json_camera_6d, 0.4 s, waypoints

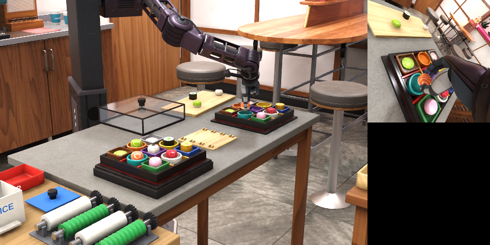R 226 -70 1841, 1 95 32, 15 -31 94, 26, tips 13 20 104, 20 59 105, 5 58 105, -8 35 51, -18 34 47. Base. Camera 607, -1 -95 -32
{"arm": {"position": [0.226, -0.070, 1.841], "rotation": [-0.988, -0.043, 0.149, 0.154, -0.315, 0.937], "gripper": 0.026, "thumb": [0.013, 0.020, 0.104], "index": [0.020, 0.059, 0.105], "middle": [0.005, 0.058, 0.105], "ring": [-0.008, 0.035, 0.051], "little": [-0.018, 0.034, 0.047]}, "base": [0.000, 0.000, 0.000]}

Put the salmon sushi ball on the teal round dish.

{"arm": {"position": [0.226, -0.049, 1.848], "rotation": [-0.988, -0.043, 0.149, 0.155, -0.314, 0.937], "gripper": 0.011, "thumb": [0.013, 0.024, 0.104], "index": [0.020, 0.058, 0.105], "middle": [0.005, 0.057, 0.104], "ring": [-0.008, 0.035, 0.051], "little": [-0.018, 0.033, 0.047]}, "base": [0.000, 0.000, 0.000]}
